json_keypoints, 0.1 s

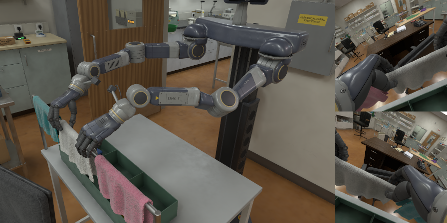R 791 -205 303, 20 26 -94, 98 0 21, 24, tips 15 27 125, 21 65 126, 4 67 125, -12 66 122, -28 69 109. L 789 -23 304, 20 -26 -94, -98 0 -21, 26, tips 15 -25 124, 21 -66 126, 4 -67 125, -12 -68 121, -27 -68 109. Base. Camera 1069 623 794, -62 -63 -46, -73 68 4
{"right": {"points": [766.3, -235.9, 416.6, 769.0, -205.0, 298.6, 812.1, -204.9, 307.9], "thumb": [15.3, 26.6, 125.0], "index": [20.8, 64.6, 125.8], "middle": [3.6, 66.7, 125.4], "ring": [-12.4, 66.4, 121.9], "little": [-28.0, 69.1, 109.1]}, "left": {"points": [764.8, 8.4, 417.7, 766.8, -22.5, 299.5, 811.8, -22.6, 309.3], "thumb": [15.1, -25.4, 124.5], "index": [20.6, -65.8, 125.6], "middle": [3.8, -67.1, 125.5], "ring": [-12.3, -67.6, 121.5], "little": [-27.4, -68.0, 108.8]}, "base": [0.0, 0.0, 0.000]}

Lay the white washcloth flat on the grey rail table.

{"right": {"points": [766.3, -236.0, 416.6, 778.1, -205.0, 300.6, 803.2, -205.0, 306.0], "thumb": [15.3, 32.5, 124.4], "index": [20.8, 57.6, 125.3], "middle": [3.6, 61.7, 125.4], "ring": [-12.4, 60.4, 121.9], "little": [-27.5, 64.1, 109.1]}, "left": {"points": [764.9, 8.3, 417.6, 776.5, -22.5, 301.5, 802.4, -22.6, 307.1], "thumb": [15.1, -30.4, 124.5], "index": [20.6, -59.9, 125.6], "middle": [3.8, -61.7, 125.5], "ring": [-12.3, -62.7, 121.5], "little": [-27.4, -63.5, 108.8]}, "base": [-0.2, 0.1, 0.000]}
